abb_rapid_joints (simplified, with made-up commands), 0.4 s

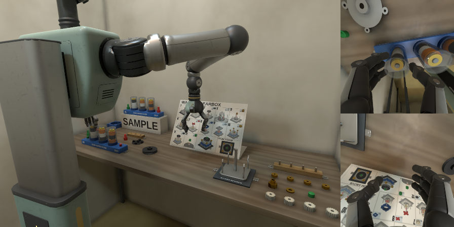R joints 108 59 -120 115 -73 2 43, 459 -324 984, 0 -1 -100, -20 98 -1, 66, tips 0 -43 145, 23 41 146, 0 42 146, -23 41 146. L joints 109 60 -127 117 -69 -2 -150, 442 342 955, 1 4 -100, -40 -91 -4, 53, tips 0 35 145, 23 -26 145, 0 -36 147, -23 -29 146. Torso joints 812. Base. Camera -487 -589 1291, 90 38 -22, 38 -92 -3
T_ROB_R: MoveAbsJ [108.3,58.6,-120.2,115.2,-73.1,2.1,43.1], v10, fine, tool0;
T_ROB_R: g_MoveTo 66.5;
T_ROB_R: Set_thumb [0.0,-42.6,144.9];
T_ROB_R: Set_index [23.0,41.4,146.5];
T_ROB_R: Set_middle [0.0,41.6,146.2];
T_ROB_R: Set_ring [-23.0,41.0,146.4];
T_ROB_L: MoveAbsJ [109.1,59.9,-127.0,117.0,-69.2,-2.4,-149.7], v10, fine, tool0;
T_ROB_L: g_MoveTo 53.3;
T_ROB_L: Set_thumb [0.0,35.4,144.8];
T_ROB_L: Set_index [23.0,-25.8,145.5];
T_ROB_L: Set_middle [0.0,-35.6,147.2];
T_ROB_L: Set_ring [-23.0,-28.7,146.4];
Set_torso [812.4];
Set_base [0.0,0.0,0.0];

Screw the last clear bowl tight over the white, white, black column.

T_ROB_R: g_MoveTo 66.2;
T_ROB_R: Set_thumb [0.0,-43.0,144.7];
T_ROB_R: Set_index [23.0,41.9,146.5];
T_ROB_R: Set_middle [0.0,42.1,146.3];
T_ROB_R: Set_ring [-23.0,41.7,146.4];
T_ROB_L: MoveAbsJ [105.1,60.1,-121.5,114.9,-73.0,-1.1,-102.0], v60, fine, tool0;
T_ROB_L: g_MoveTo 67.1;
T_ROB_L: Set_thumb [0.0,43.9,144.6];
T_ROB_L: Set_index [23.0,-38.5,146.5];
T_ROB_L: Set_middle [0.0,-41.6,147.2];
T_ROB_L: Set_ring [-23.0,-38.8,146.4];
Set_base [0.1,-0.1,0.0];
